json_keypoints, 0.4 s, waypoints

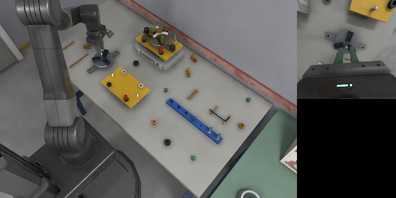R 459 301 104, 0 -1 -100, -94 -35 1, 20. Base. Camera 34 -464 1068, 35 35 -87, 69 -72 -1
{"arm": {"points": [459.2, 302.5, 224.4, 477.8, 308.1, 104.2, 440.0, 293.8, 104.5]}, "base": [0.0, 0.0, 0.000]}

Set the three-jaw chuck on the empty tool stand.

{"arm": {"points": [457.5, 301.3, 179.5, 476.8, 308.3, 59.5, 438.9, 294.4, 59.4]}}
